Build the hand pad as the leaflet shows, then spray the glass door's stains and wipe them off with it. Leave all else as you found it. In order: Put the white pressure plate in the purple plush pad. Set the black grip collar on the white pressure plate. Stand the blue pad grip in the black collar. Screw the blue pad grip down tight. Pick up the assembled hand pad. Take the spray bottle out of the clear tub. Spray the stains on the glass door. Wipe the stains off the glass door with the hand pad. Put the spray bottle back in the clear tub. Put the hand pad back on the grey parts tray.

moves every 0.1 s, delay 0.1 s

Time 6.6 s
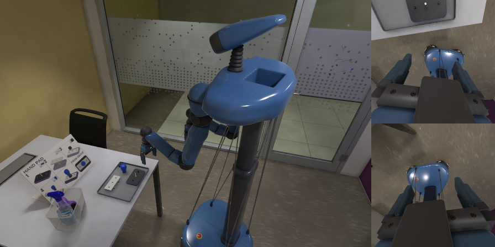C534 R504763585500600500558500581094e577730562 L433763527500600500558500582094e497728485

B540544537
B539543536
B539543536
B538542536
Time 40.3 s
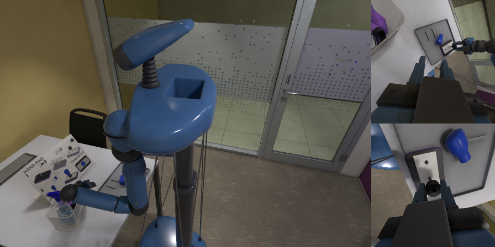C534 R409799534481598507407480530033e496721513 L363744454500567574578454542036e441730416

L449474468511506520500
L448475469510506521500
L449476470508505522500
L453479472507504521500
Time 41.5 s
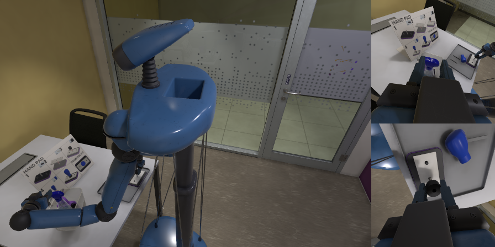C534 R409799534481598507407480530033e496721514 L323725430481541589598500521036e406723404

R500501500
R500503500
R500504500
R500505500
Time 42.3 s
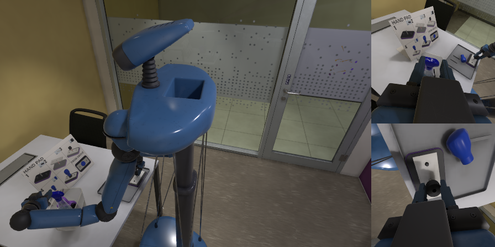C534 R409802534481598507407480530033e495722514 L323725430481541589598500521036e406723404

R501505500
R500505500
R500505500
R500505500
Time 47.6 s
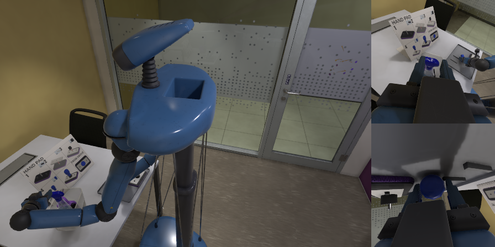C534 R383812528483570570403500476056e453730520 L323725430481541589598500521036e406723404

R500500500500500500460
R500498500500500500490
R500488500500500500490
R500478500499500500490
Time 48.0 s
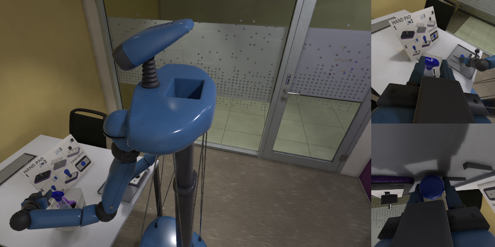C534 R383812528483570570403500476048e453730520 L323725430481541589598500521036e406723404

R502478498491503500500
R503484495483508500500
R503493493478511500500
R503500491475513501500
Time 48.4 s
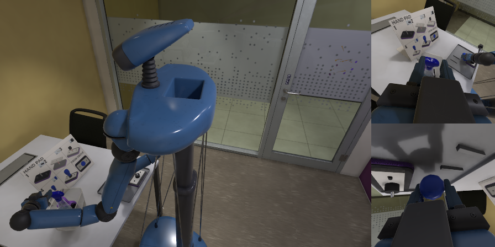C534 R384804527487579560402497482048e460730523 L323725430481541589598500521036e406723404

R502502490474514503500
R502502491474515504500
R501501491475517506500
R501501491476518507500
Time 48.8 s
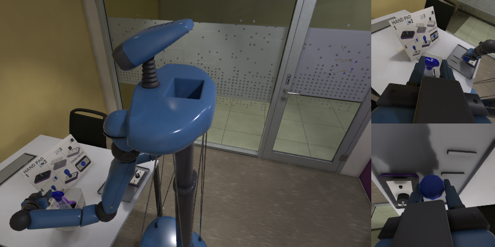C534 R385804522492597523401490509048e467730523 L323725430481541589598500521036e406723404

R500500491477518508500
R499500491478518508500
R499499492479519509500
R499498493480520510500
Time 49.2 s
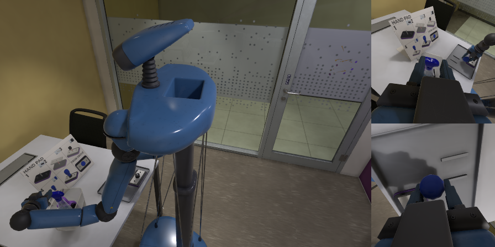C534 R385805518482598492410486541048e474729521 L323725430481541589598500521036e406723404

R498498494480521510500
R498498494481521511500
R498498495482522511500
R498497495483522511500
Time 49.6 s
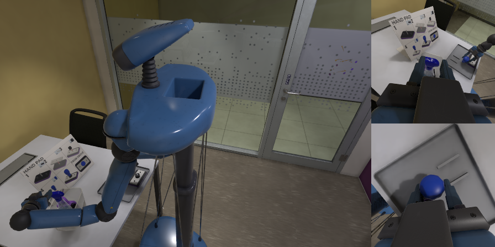C534 R384804515461588474430490571048e482726517 L323725430481541589598500521036e406723404

R497497496485521510500
R498500498488518508500
R499508499492512505500
R500515499497505503500
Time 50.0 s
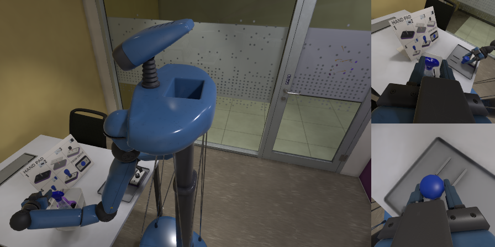C534 R382803514442576471453498588048e487725515 L323725430481541589598500521036e406723404

R500513500499501501500
R500508500
hold
hold
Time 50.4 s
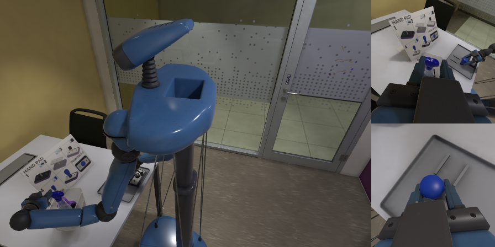C534 R382808514439574471457500590048e486725515 L323725430481541589598500521036e406723404

R500500500500500500500
hold
hold
hold
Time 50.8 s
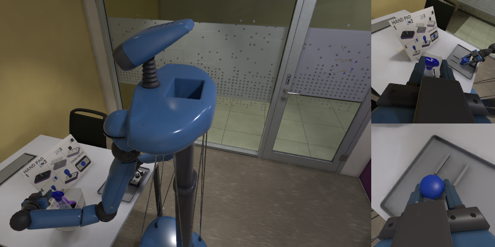C534 R382808514439574471457500590048e486725515 L323725430481541589598500521036e406723404

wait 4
R500500500500500500522
hold
hold
hold
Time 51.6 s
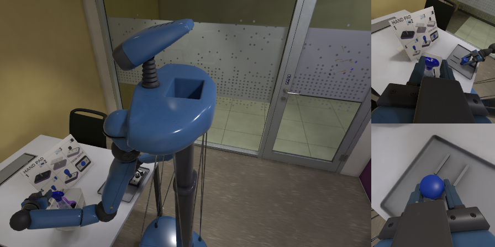C534 R382808514439574471457500590056e486725515 L323725430481541589598500521036e406723404

hold
hold
hold
R501501500502500497500
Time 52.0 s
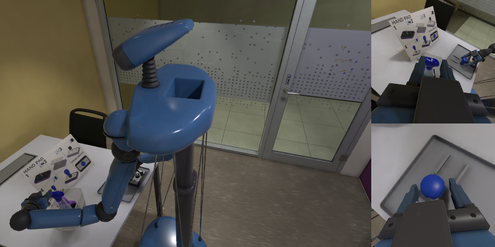C534 R382808514439574471457500590070e486725515 L323725430481541589598500521036e406723404

R501504500504500492500
R500505500507499486500
R500504500509499480500
R501504501511500477500
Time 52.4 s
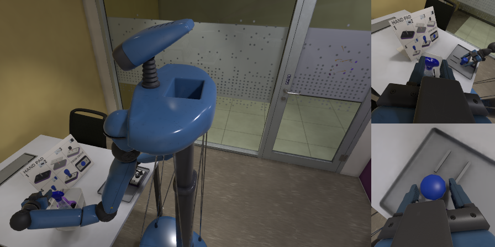C534 R383810514452584477456500590070e482727519 L323725430481541589598500521036e406723404

R501503502512501475500
R501502502512501476500
R501501501511500478500
R502501501508500483500
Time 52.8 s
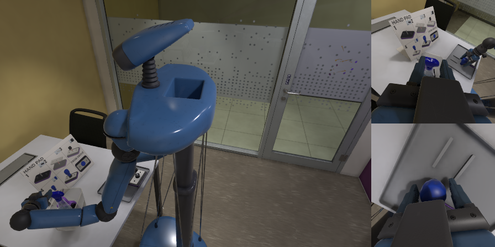C534 R383811515485599493457500590070e466730522 L323725430481541589598500521036e406723404

R501500501505500489500
R501500500503500494500
R501500500501500497500
hold
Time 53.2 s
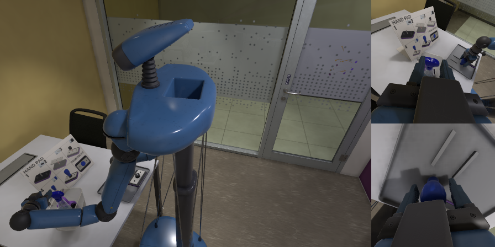C534 R383811515499600500457500590070e460730522 L323725430481541589598500521036e406723404

hold
R500500500500500500460
R500500500500500500460
R500500500500500500460
hold
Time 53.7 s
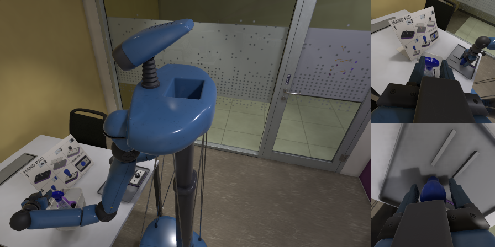C534 R383811515500600500457500590066e459730522 L323725430481541589598500521036e406723404

R500499500500500500460
R500499500500500500460
R500500500500500500490
R502493500500499500490
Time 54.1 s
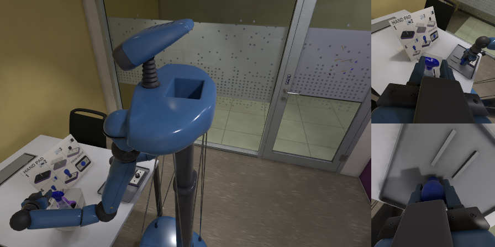C534 R383811515500600500457500590046e459730522 L323725430481541589598500521036e406723404

R504481502500498500490
R510477508500491501500
R519479515500482500500
R526484520500477500500
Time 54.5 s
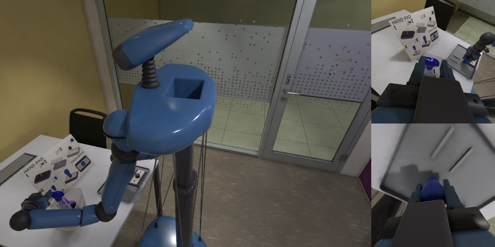C534 R387804517500600500448500585046e464730522 L323725430481541589598500521036e406723404

R529488522500475500500
R530490523500474500500
R529490523501474500500
R526491520501476500500
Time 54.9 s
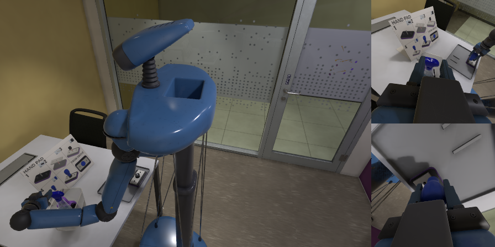C534 R399798527500600499420500560046e477728520 L323725430481541589598500521036e406723404

R523493517501479500500
R517495513501484500500
R511496509500490500500
R506498505500495499500
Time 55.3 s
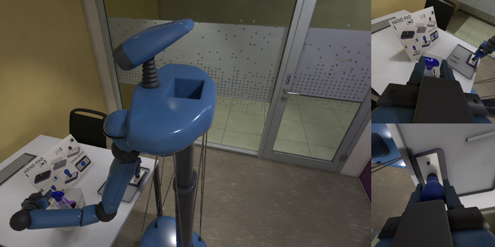C534 R408796533499600500406499535046e485725515 L323725430481541589598500521036e406723404

R502499502
R500500500500499500500
hold
hold
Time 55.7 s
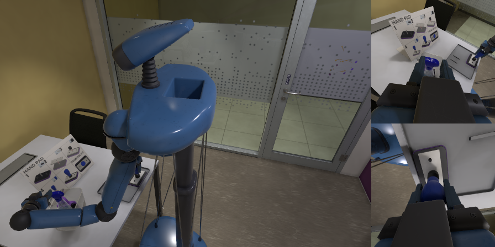C534 R409795534500600500405500532046e486725514 L323725430481541589598500521036e406723404

R500500500
R500502501
R499504501
R500505500
R500504500
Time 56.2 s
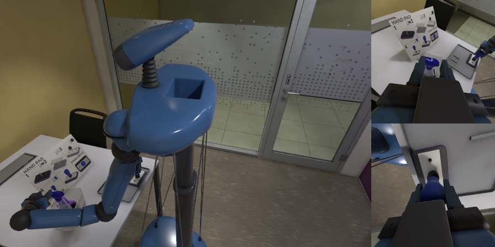C534 R409796535500600500405500532046e486725514 L323725430481541589598500521036e406723404

R500504500
R500504500
R500504500
R500504500
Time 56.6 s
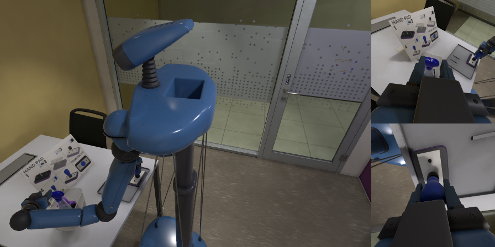C534 R409799534500600500405500532046e485725514 L323725430481541589598500521036e406723404

R500504500
R500503500
hold
hold
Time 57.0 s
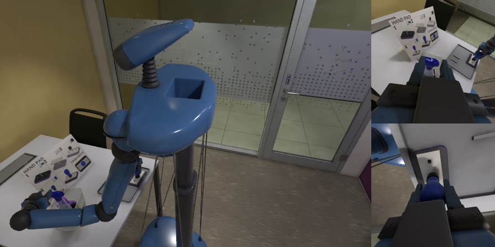C534 R409800535500600500405500532046e485725514 L323725430481541589598500521036e406723404

R500502500500502500500
R500503500500511500500
R500503500500523500500
R500503500500538500500
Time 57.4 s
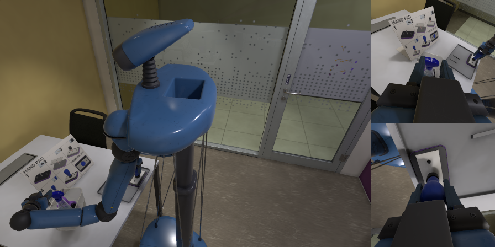C534 R409800535500600500408500539046e485725514 L323725430481541589598500521036e406723404

R500503500500551500500
R500503500500556500500
R500503500500556500500
R500503500500556500500
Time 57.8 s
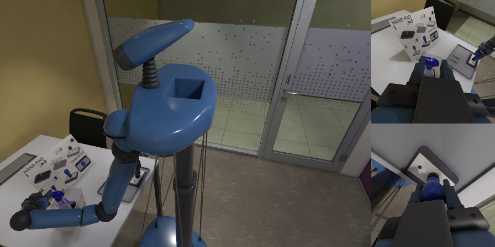C534 R409800535500600500463500593046e485725514 L323725430481541589598500521036e406723404

R500503500500557500500
R500503500499557500500
R500504500499557500500
R500504500500557500500
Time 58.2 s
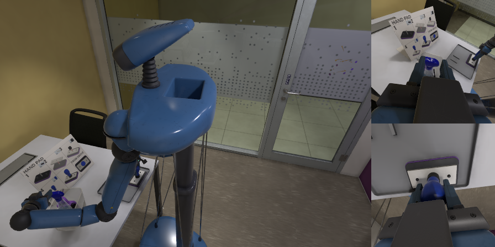C534 R409800535500600500545500589046e485725514 L323725430481541589598500521036e406723404

R500503500499557500500
R500504500499557500500
R500504499500556500500
R500504500499556500500
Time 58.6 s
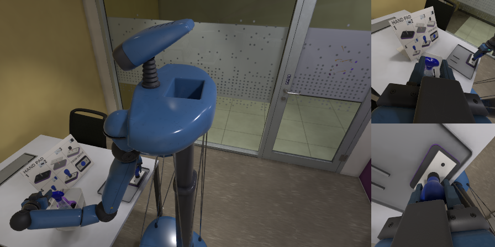C534 R409800535500600501597500524046e485726515 L323725430481541589598500521036e406723404

R500504500499557501500
R500504500500557501500
R500504500500556500500
R500504500500557501500
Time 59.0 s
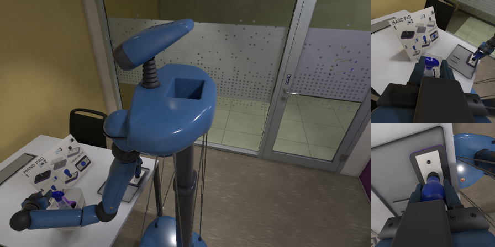C534 R409800535500600500588500452046e485726514 L323725430481541589598500521036e406723404

R500504500500557501500
R500504500500557500500
R500504500500553500500
R500504500500533500500
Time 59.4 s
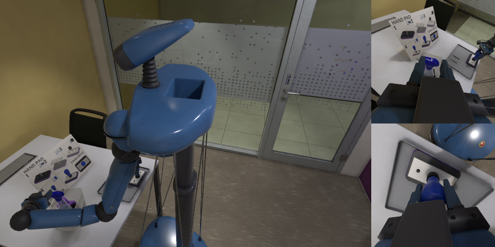C534 R409800535500600500522500402046e485726514 L323725430481541589598500521036e406723404

R500503500500512500500
hold
hold
R500503500500500500510
